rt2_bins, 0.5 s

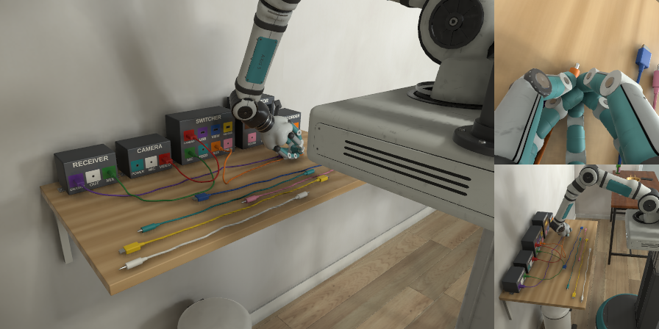R 579 -219 943, -12 -74 -66, -91 35 -24, 8, tips 0 -14 148, 12 -4 147, 6 9 147, -7 8 147, 0 -2 141. Base. Camera -161 588 1336, 71 -59 -38, -63 -77 1

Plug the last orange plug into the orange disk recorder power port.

0 128 128 147 128 128 128 255 128 127 129 129 128 129 129 129 129 128 129 128 126 128 129 128 128 128
